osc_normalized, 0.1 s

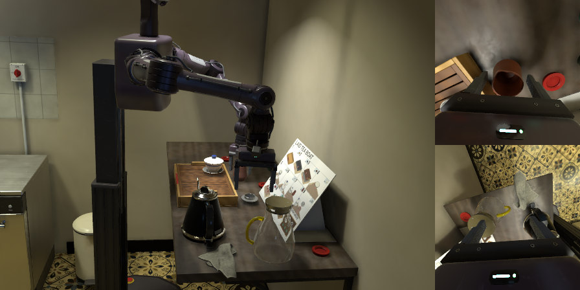R 475 -449 1115, 0 0 -100, -100 1 0, 98. L 457 238 901, 1 0 -100, 94 -35 1, 86. Base. Camera 379 -1665 1640, -2 95 -31, 100 4 6

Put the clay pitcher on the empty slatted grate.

[0.000, 0.000, 0.000, 0.000, 0.000, 0.000, -0.79, 0.000, 0.000, 0.000, 0.000, 0.000, 0.000, -0.04, 0.000, 0.000, 0.000]
